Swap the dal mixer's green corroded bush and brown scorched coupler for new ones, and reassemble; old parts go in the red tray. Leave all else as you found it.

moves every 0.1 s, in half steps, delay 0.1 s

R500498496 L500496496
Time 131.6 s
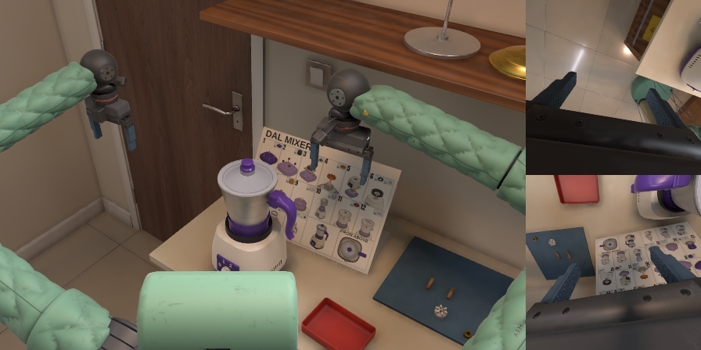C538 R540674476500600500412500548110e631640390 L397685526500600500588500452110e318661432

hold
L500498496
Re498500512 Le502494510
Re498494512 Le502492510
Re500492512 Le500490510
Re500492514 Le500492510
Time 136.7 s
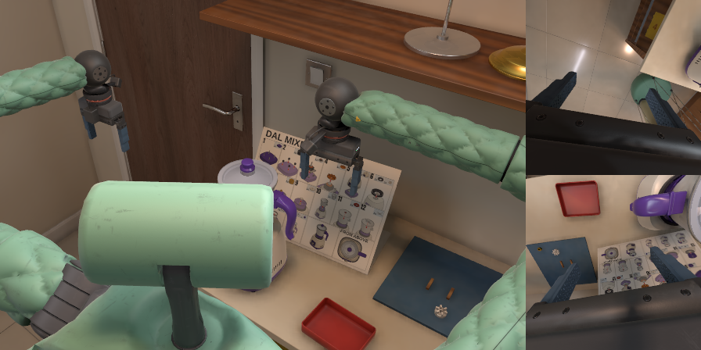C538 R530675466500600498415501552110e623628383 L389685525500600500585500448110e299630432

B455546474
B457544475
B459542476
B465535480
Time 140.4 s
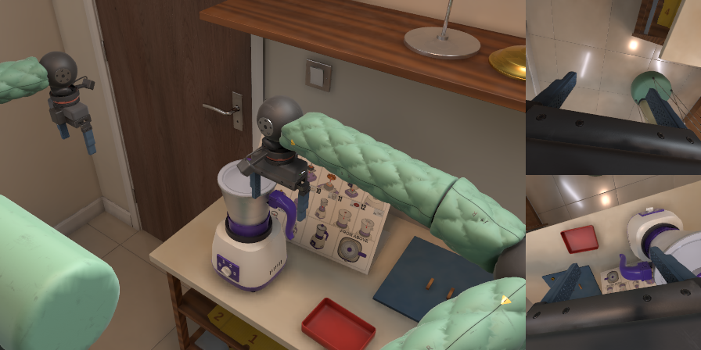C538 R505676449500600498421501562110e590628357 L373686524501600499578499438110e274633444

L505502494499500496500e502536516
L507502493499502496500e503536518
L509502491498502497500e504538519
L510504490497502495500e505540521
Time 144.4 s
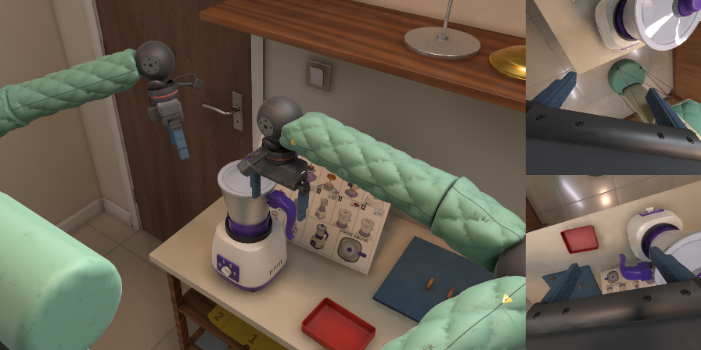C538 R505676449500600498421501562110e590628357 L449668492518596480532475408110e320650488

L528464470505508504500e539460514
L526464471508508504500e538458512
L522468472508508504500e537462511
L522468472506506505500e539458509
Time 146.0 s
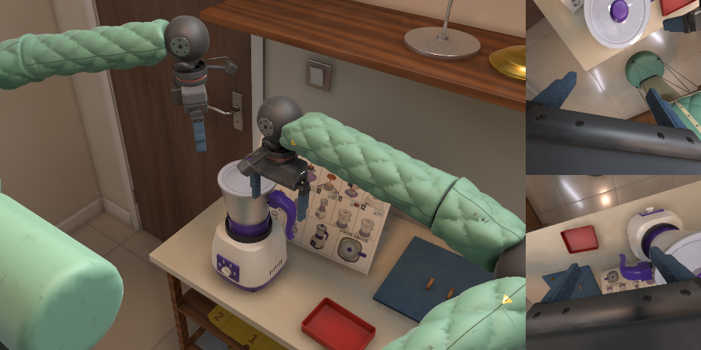C538 R505676449500600498421501562110e590628357 L462647476503600496520496402110e337616487

L504486488504500502500e516482498
L502486489504500502500e516484498
L503488490e514488500
L501490492501502502500e513492501
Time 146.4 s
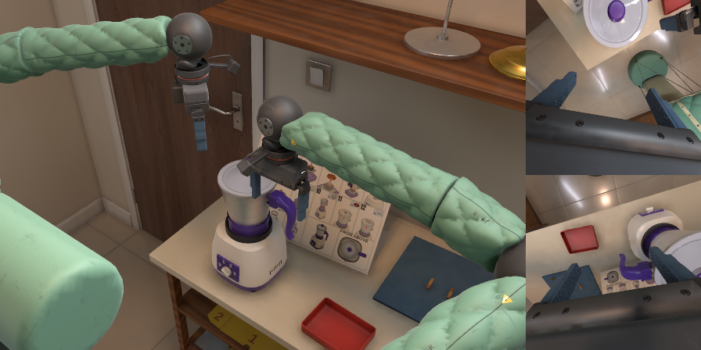C538 R505676449500600498421501562110e590628357 L462645474501600499519499402110e338612485

hold
L501494494503500500500
hold
hold
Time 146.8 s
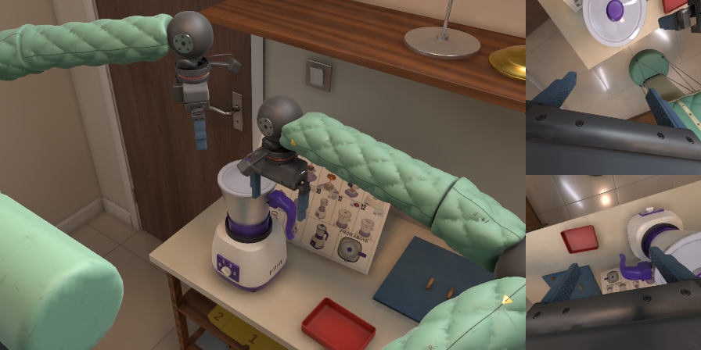C538 R505676449500600498421501562110e590628357 L462644474500600500519500402110e339611485

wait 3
L500496493
L500494493
hold
hold
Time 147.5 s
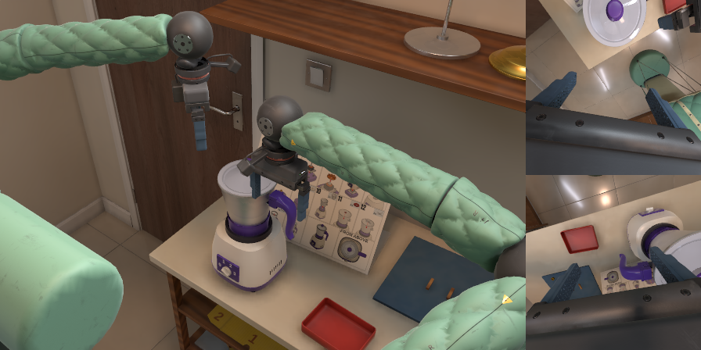C538 R505676449500600498421501562110e590628357 L462644473500600500519500402110e339611485

hold
R508494494501512502500 L502498496500498500500
R519490492502528503460 L507502500500492500460
R531486488497550507460 L522514507500482500460
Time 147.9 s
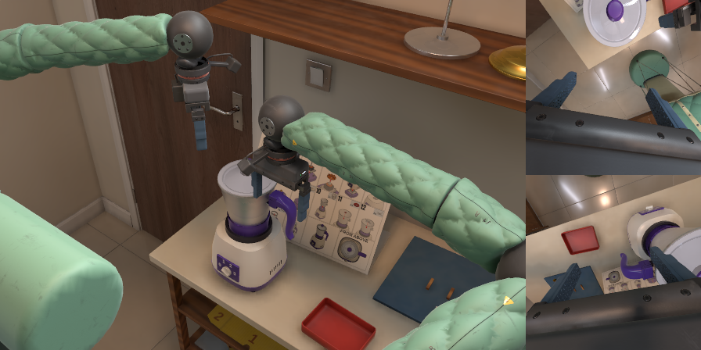C538 R507675449499600499428500569110e591628355 L463644474500600500521500402110e339611485

R536488484490568514460e516504471 L539526517500468500460
R533490488487576526500e523518467 L556540527500448500460e554492513
R527494493485574538471e529538462 L566548534501434502474e564488514
R523500498488572545500e536556454 L568550533501430502500e569490514
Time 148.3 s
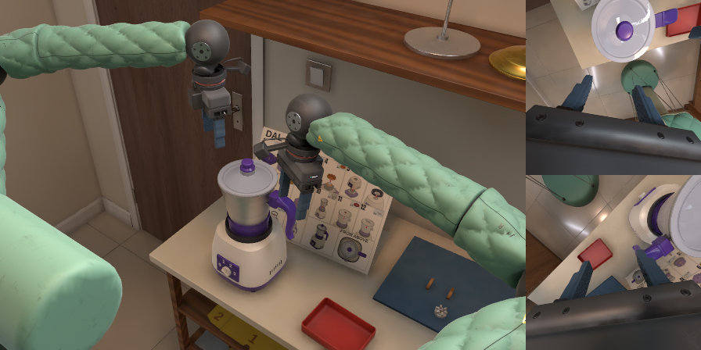C538 R513673447480598495472499596064e596631346 L473652480500600500553500415056e348609487

R517504503493570549500e539566445 L561546530500438500500e564496514
R511504509499570554500e541576434 L548536522502454499500
R509506513507568559500e540584425 L532524514502472499500
R507510517515562558500 L516510506502486499500
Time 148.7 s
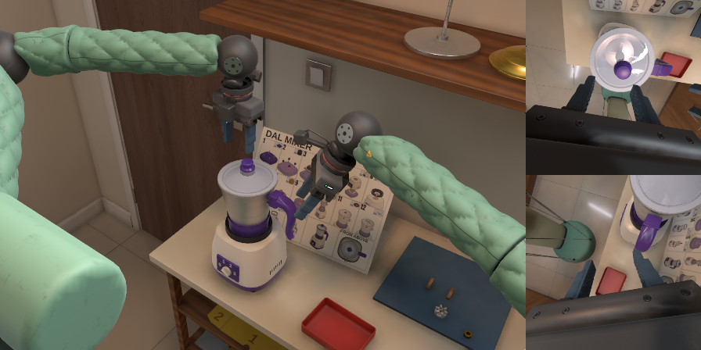C538 R516675450445583513523500597060e605644331 L484661485499600500579501439056e357607488

R506512523523558560500 L507504503
R504516527532548563500
R503516525538536564500e514610436 L502496499
R502520523536522558500e506598454
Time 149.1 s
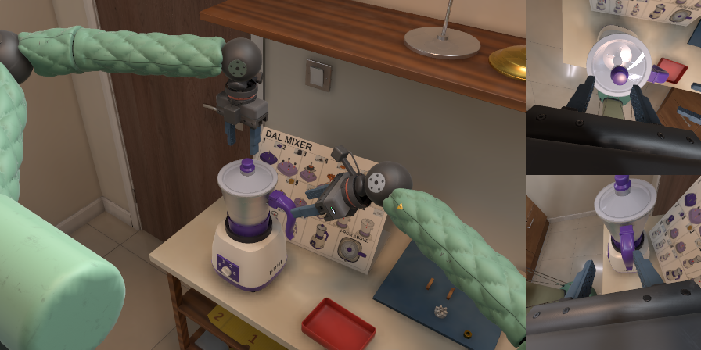C538 R517679455426546549556500583060e611665314 L485662486500600500580500441056e358608489

R500516520532508546500e497602482
R496518518531500540500e488626501
R496518518527500535500e480632510
R497528520523500528500e473632517
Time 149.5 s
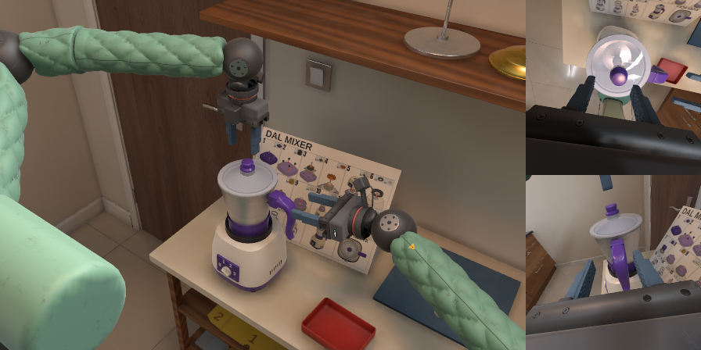C538 R518683460420511558559501581060e609687310 L485662486500600500580501440056e359608489

R494530516516500518500e472610520
R495522511509500509500e480570517
R496506505e489530515
Re494514512
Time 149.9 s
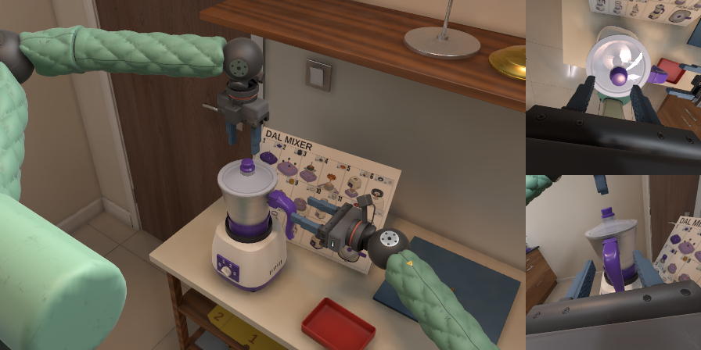C538 R518688463419500559559500581060e606700312 L486662486500600500580501440056e359608489

hold
hold
L500498497
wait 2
R497494495 L499498498
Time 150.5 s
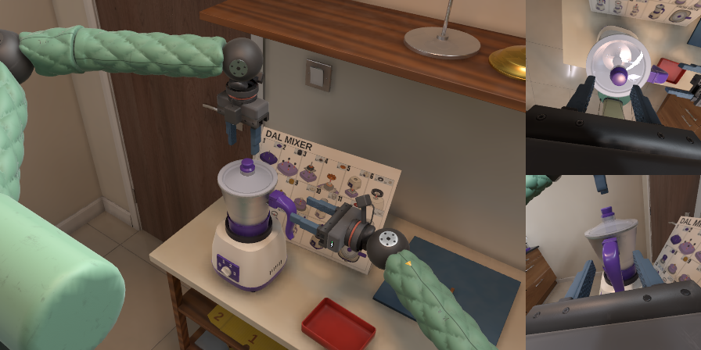C538 R517688463419500559559500581060e606701312 L485662486500600500580501440056e359608489

hold
hold
hold
Re500496507
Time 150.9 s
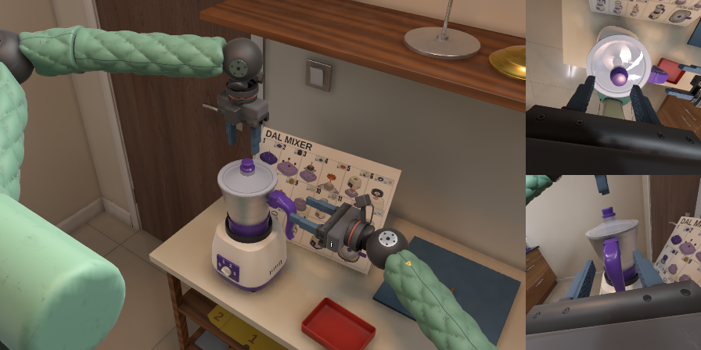C538 R517687462419500559559500581060e606700312 L485662486500600500580501440056e359608489

Re506474508
Re510456510
Re510452510
Re508450514 L498496497
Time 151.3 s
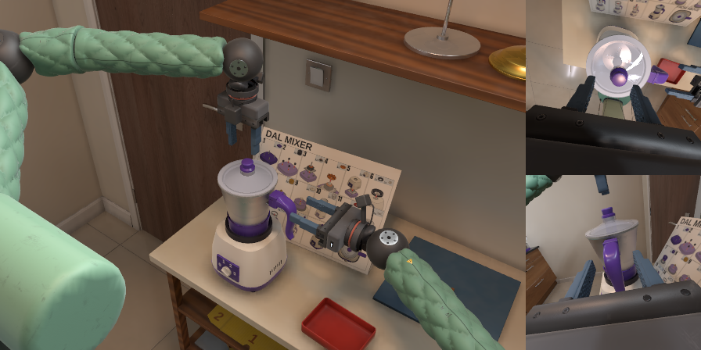C538 R517687462419500559559500581060e608692312 L485662486499600500580501440056e359608489

Re509450509
Re507452510
Re505450514
Re503452515
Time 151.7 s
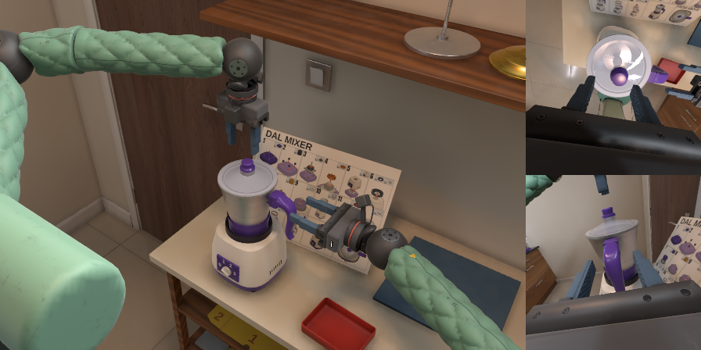C538 R517687462419500559559500581060e610680313 L485662486500600500580501440056e359608489

Re501450519
Re502448516
Re500450517
Re498450521
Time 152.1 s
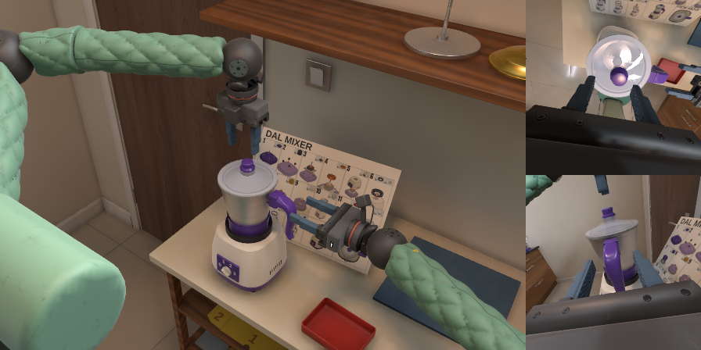C538 R517687462419500559559500581060e610669314 L485662486499600500580501440056e359608489

Re498450521 Le515506504
Re496448522 Le515506504
Re495456521
hold
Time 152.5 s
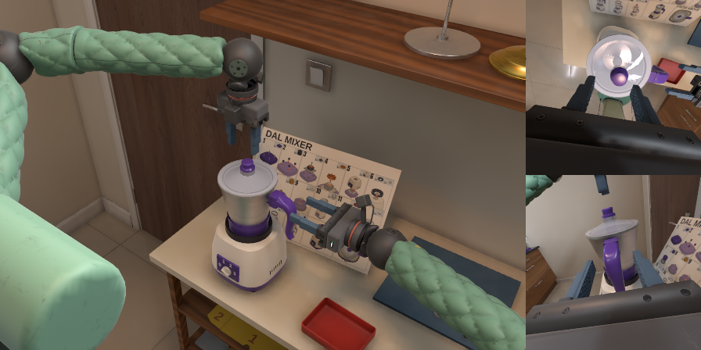C538 R517687462419500559559500581060e610658316 L485662486499600500580501440056e359608489

Re496492518
hold
hold
hold
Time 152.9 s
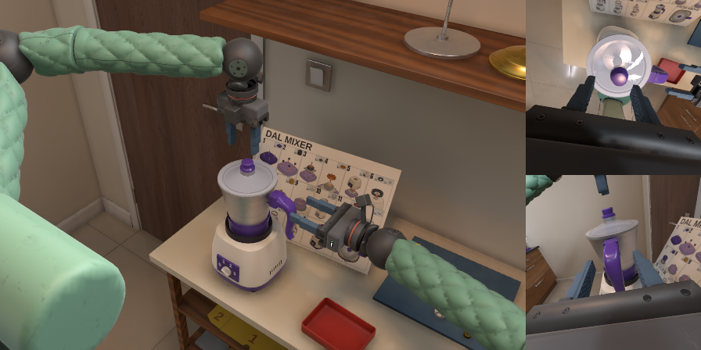C538 R517687462419500559559500581060e610656317 L485662486500600500580501440056e359608489

R489500498 L506504491
R478500501500502500500 L511514485
R469500512501504502500 L510528486
R463500524501506502500 L506536491
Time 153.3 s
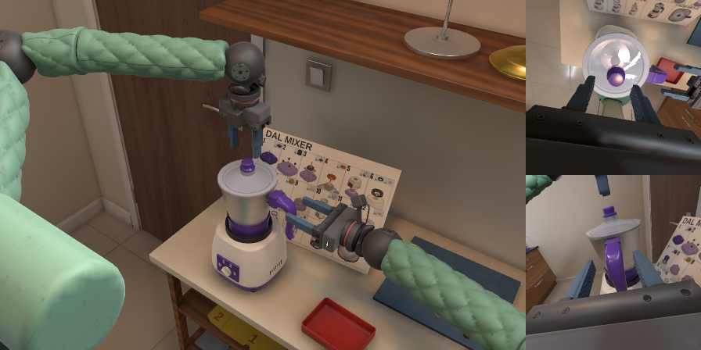C538 R513688464420500560560500580060e610659319 L487665484499600500580501440056e360608490

R461498528 L501532494
R463496524e490508544 L499524496
R468496520 L498520497e512510506
R473496517 L498518497e515506507
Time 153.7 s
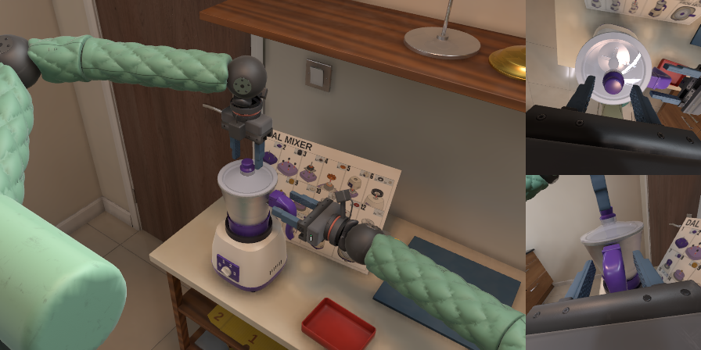C538 R505688470421499561561500579060e608662326 L487672484500600500580501440056e361611491

R481494511 L500516497e516506508
R491502504 L499522496e516516508
R496498501 L502514496e513512508
L500508497e515508507
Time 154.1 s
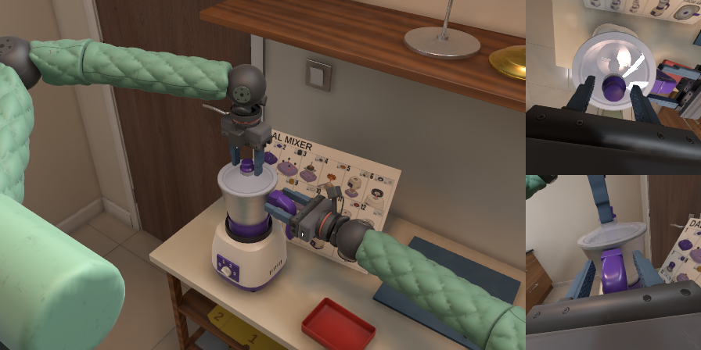C538 R503688472421500561561500579060e607662329 L487676484500600500580500440056e361612491

hold
hold
R500496497500500500460 L499496496499500498460
R500496497500500500460 L500496497499500498460
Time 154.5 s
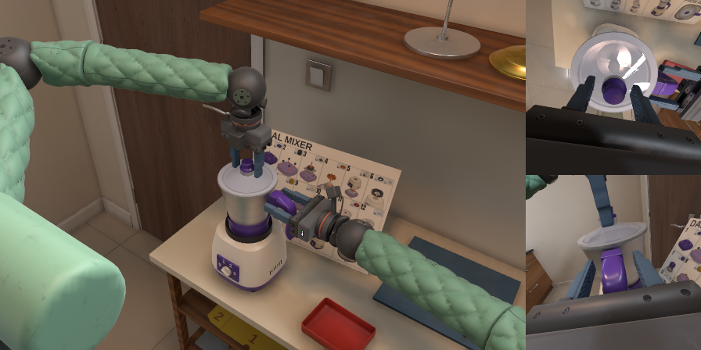C538 R503688472421499561561500579060e607662329 L487677484500600500580500440056e361612491

R500496497500500500460 L500496497500500500460
R499498498500500500460 L500498497501500502460
R500498497500500500464 L500498497500500500465
hold
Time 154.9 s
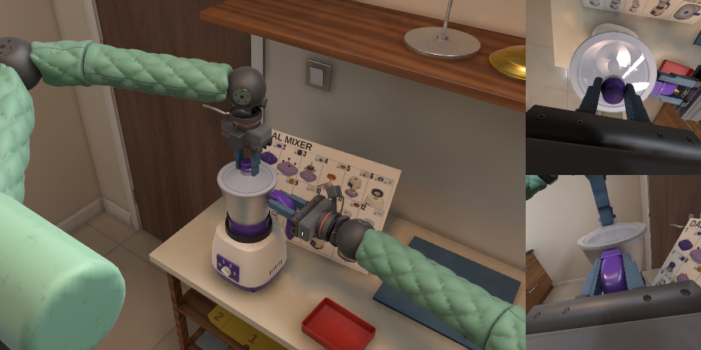C538 R503688472421499561561500579029e607662329 L487677484500600500580500440035e361613491

hold
hold
R498500497499500498500 L499492498
R498502497498500497500 L496488498
L496482498
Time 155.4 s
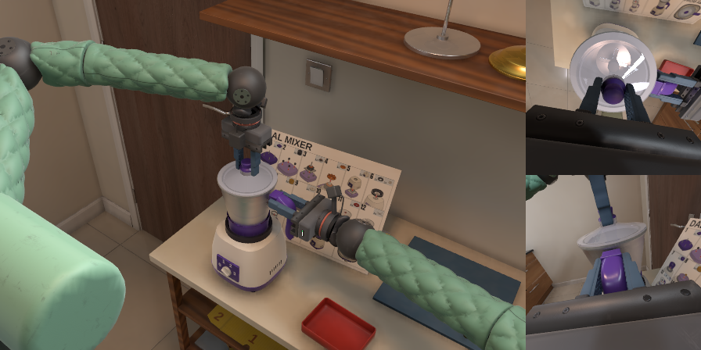C538 R503688472421500561561500579029e607662330 L487677484500600500580500440035e361613491

L497476500
L497472500
L496472498
R502502496498500497500 L496482498
